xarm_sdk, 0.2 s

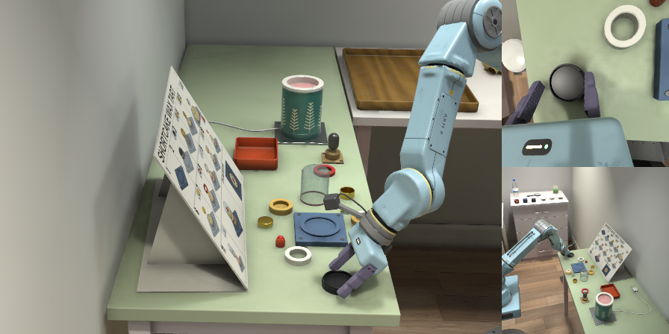R 614 356 21, 64 7 -77, 11 -99 0, 67. Camera 753 1462 782, 1 -89 -46, -100 -2 1
arm.set_servo_cartesian([614.2, 356.1, 21.4, -180.0, -39.9, 6.2])
arm.set_gripper_position(791)

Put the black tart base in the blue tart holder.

arm.set_servo_cartesian([614.4, 355.7, 21.6, -179.4, -39.9, 5.9])
arm.set_gripper_position(649)
